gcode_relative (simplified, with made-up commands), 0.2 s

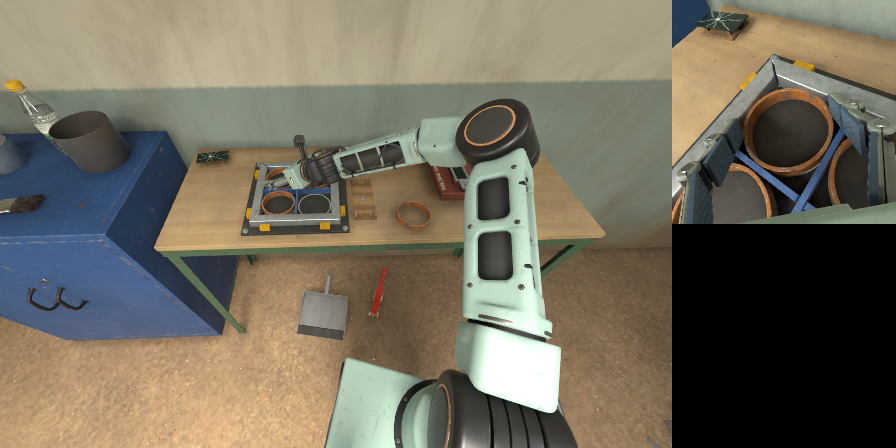R 583 492 860, 39 70 -60, 88 -48 1, 98. Base. Camera -8 154 1454, 59 16 -79, 26 -97 0

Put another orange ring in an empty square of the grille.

G91 G1 X0.0 Y0.1 Z-0.4 A-0.2 B0.3 C0.0 S108.4
